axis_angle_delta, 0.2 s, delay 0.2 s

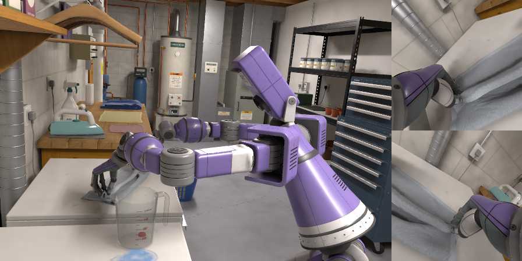R 703 130 31, 13 6 -99, 89 43 14, 2, tips 15 39 124, 22 55 127, 4 57 125, -14 56 123. L 593 398 30, 0 0 -100, -93 -37 0, 2, tips 14 -37 125, 22 -53 126, 4 -55 125, -14 -56 123. Camera -287 1170 529, 54 -82 -21, -83 -56 7

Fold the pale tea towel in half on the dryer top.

right position: 0.0 0.0 0.0; gripper: 6.4; thumb: 0.0 -3.1 0.0; index: -0.1 3.1 -0.1; middle: 0.0 2.9 0.0; ring: 0.1 2.9 -0.1
left gripper: 6.4; thumb: 0.1 3.0 0.0; index: -0.1 -3.3 -0.1; middle: 0.0 -3.1 0.0; ring: 0.1 -3.0 -0.2
